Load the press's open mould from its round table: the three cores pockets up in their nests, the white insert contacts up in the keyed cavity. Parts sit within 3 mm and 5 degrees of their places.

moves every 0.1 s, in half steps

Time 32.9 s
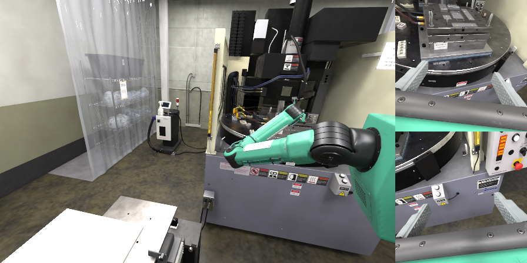C521 R799589416522553582597500474110e802603287 L654566496550538578584500446110e554601432

B558486522
B560486523
B561486523
B562486523
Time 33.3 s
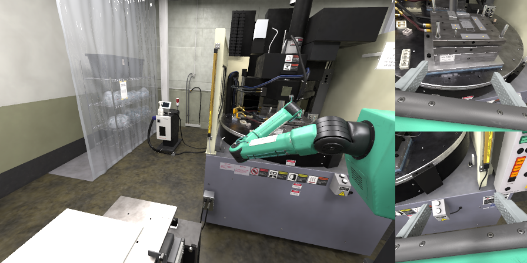C521 R810590448516553583598500481110e821603319 L659566518545538581588500452110e563601446

B560486523
B560486523
B558487522
B556487521
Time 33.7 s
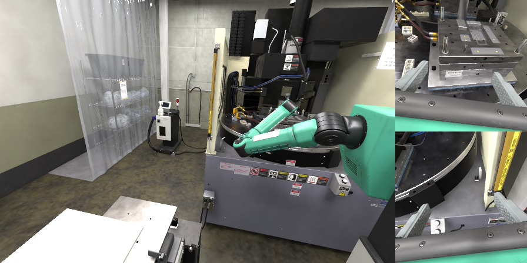C521 R817589480510553584599500488110e837603352 L662566539539538584591500458110e571601461

B551488519
B547489518
B543490517
B538491515
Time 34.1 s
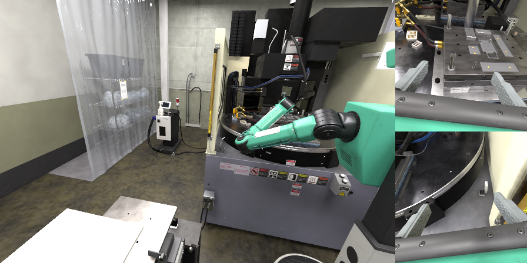C521 R821589505506553585600500493110e849603380 L663566555534538586593500463110e577601473

B531492512
B525493509
B518495507
B512497505
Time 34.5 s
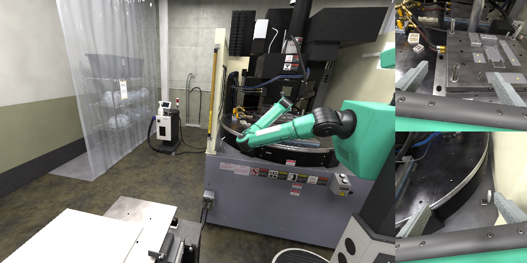C521 R823590518503553585600500496110e855603394 L663566563532538587594500466110e580601480

hold
hold
hold
hold
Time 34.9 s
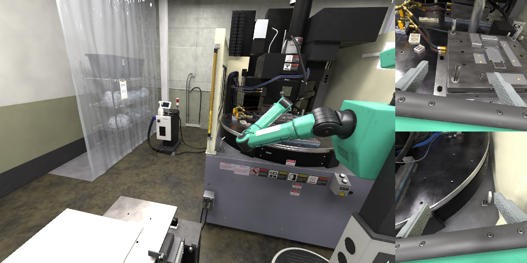C521 R822589518503553585600500496110e855603396 L663566563532538587594500466110e580601480

hold
L493492509499500502460
L479482517496498502460
L461472533493496502460
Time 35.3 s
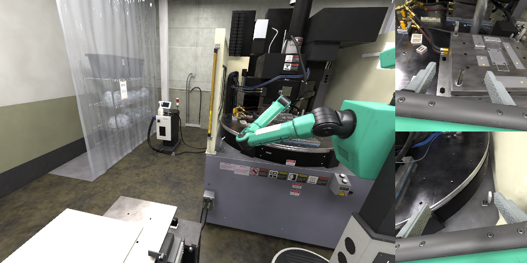C521 R823589518503553585600500496110e855603396 L660564567530540586594500467074e580599482

L445472550489496504470
L434486560486496504500
L431506565485494503500
L434530560485494503500
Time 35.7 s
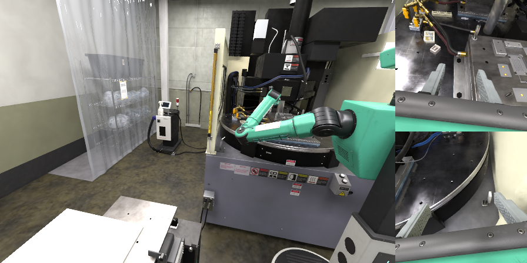C521 R823589518503553585600500496110e855603396 L646563581526550582595499470055e578592485

L439550554485494506500
L447568545484494508500
L457580535483494505500
L467590525483492505500
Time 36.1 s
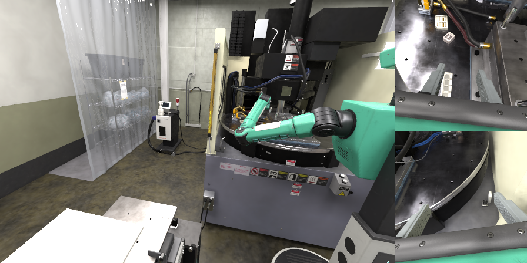C521 R823589518503553585600500496110e855603396 L635579591521562576597500474055e577592484

L475594519483492505500
L483596512483494505500
L488596506486494504500
L492588501489496504500
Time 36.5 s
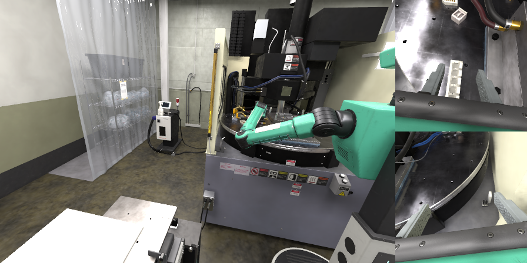C521 R823589518503553585600500496110e855603396 L632601594515571569598500479055e579596482

L494576498490496503500
L497550498493496502500
L500530497
L501512496497500500500
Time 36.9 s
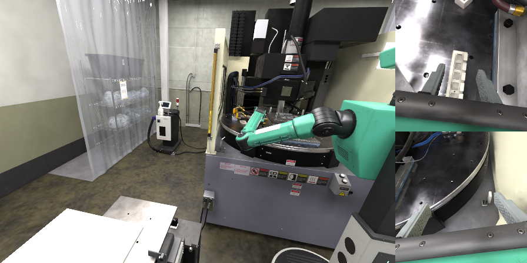C521 R823589518503553585600500496110e855603396 L631612594513574566598500480055e580600481

hold
hold
L498498499
L498500499
L497508498
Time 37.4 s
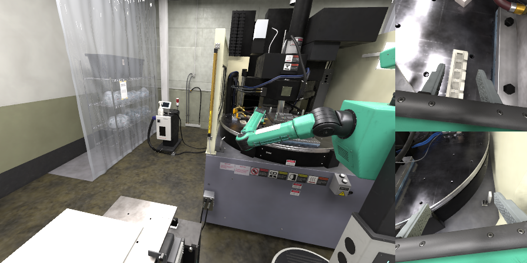C521 R823589518503553585600500496110e855603396 L631612594513575565598500480055e580600481

L497520498
L497534500
L499544504
L499542507
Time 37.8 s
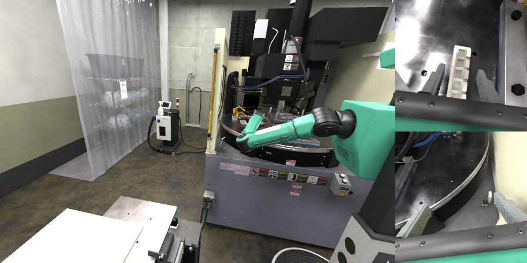C521 R823589518503553585600500496110e855603396 L631619594513575565598500480055e580602479

L501536508
L502524504
L502514501
L500506500
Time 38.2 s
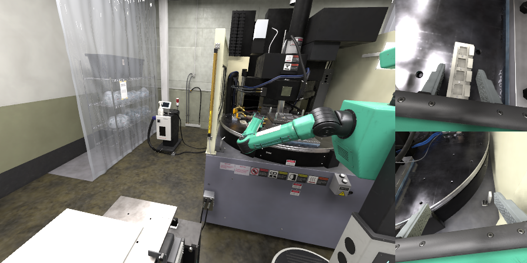C521 R823589518503553585600500496110e855603396 L631625596513575565598500480055e582604479

hold
hold
hold
L500496497501500498460
L500496497501500498460
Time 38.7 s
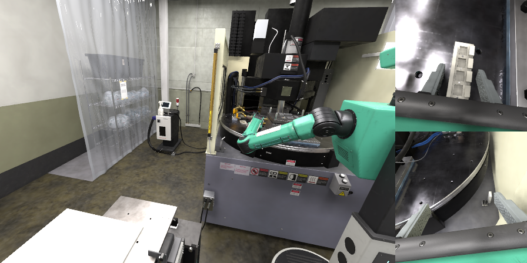C521 R823589518503553585600500496110e855603396 L631625596513574565598500480051e582604479

L500498497500500500460
L500498497500500500490
L500490497500500500490
L498476499500500500490
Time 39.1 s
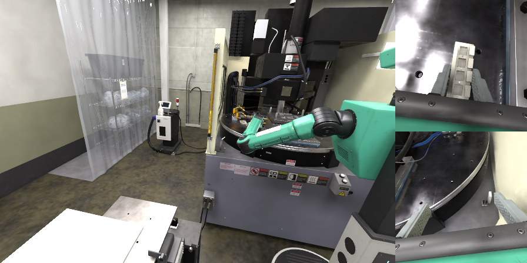C521 R823589518503553585600500496110e855603396 L631625596513574565598500480036e582604479

L501450498500504500500
L505422497500510500500
L509402495500518500500e496468525
L516396492500528500500e499466527
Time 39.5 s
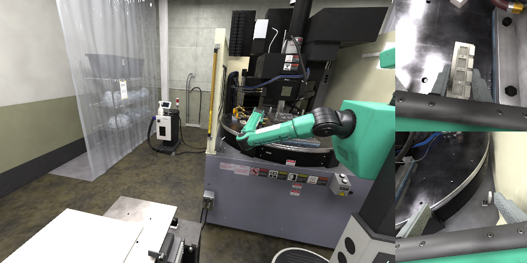C521 R823589518503553585600500496110e855603396 L632610596518575564596500473036e580598482

L523398490500534500500
L529400490501536498500
L537406486501536498500
L542414482500536500500
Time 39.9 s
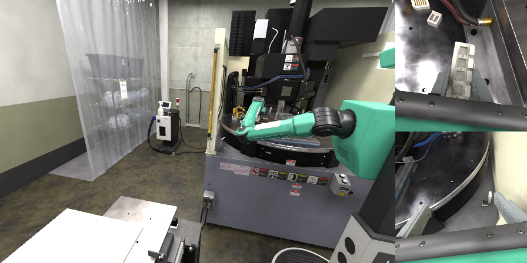C521 R823589518503553585600500496110e855603396 L638589594535574557586500448036e581590489

L549418480500536500500
L553424478498536499500
L557432476498536499500
L561438475501536498500
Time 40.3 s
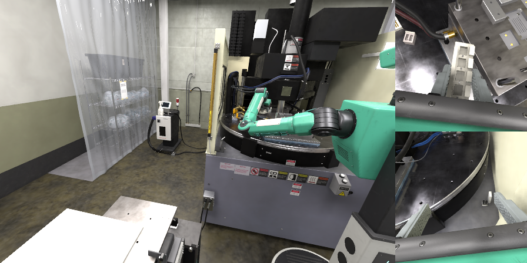C521 R823589518503553585600500496110e855603396 L650572589549575545568500426036e586584498

L568444472501536498500
L572452470500534500500e548488543
L576460469500534500500
L580466467500536500500
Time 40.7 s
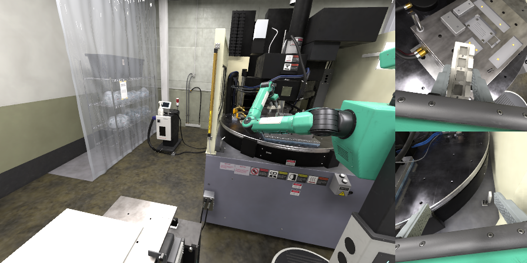C521 R823589518503553585600500496110e855603396 L666562583559575530545500411036e595581507

L579474465500536500500
L583484464501536498500
L585496463501536498500
L585506463500536500500
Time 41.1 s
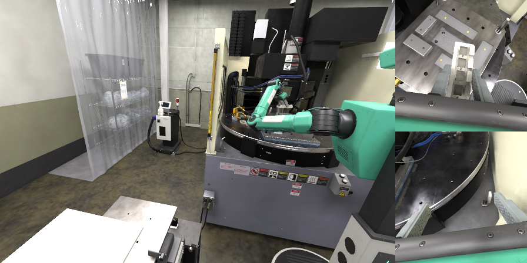C521 R823589518503553585600500496110e855603396 L685559576565575513519500402036e606579513

L584522462498536499500e562516521
L580540464498534499500
L566554468500532500500
L544562476501528498500
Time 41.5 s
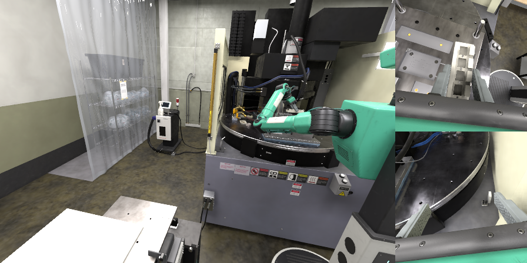C521 R823590518503553585600500496110e855603396 L703568569566575494492500400036e617584517

L524556483501520498500
L507538491500512500500
L499518494500508500500
L498506496
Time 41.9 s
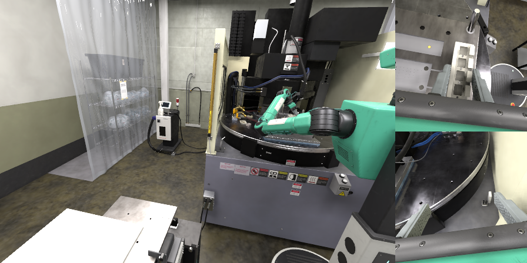C521 R823589518503553585600500496110e855603396 L706577567565574487481500402036e619588516

L498500499
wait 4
L497496498
hold
hold
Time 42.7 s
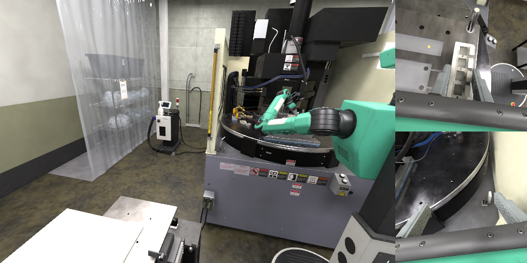C521 R823589518503553585600500496110e855603396 L706577567565575487480500402036e619588516

L497498498
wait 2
L498502496501500498500
L498508493501500496500
L498514493
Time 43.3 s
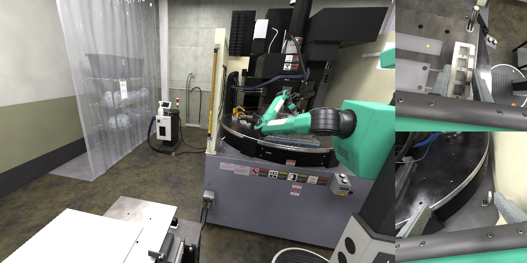C521 R823589518503553585600500496110e855603396 L706579567567573487481501402036e619589515

L498518493501500496500
L498518493
L498512496
L497508498
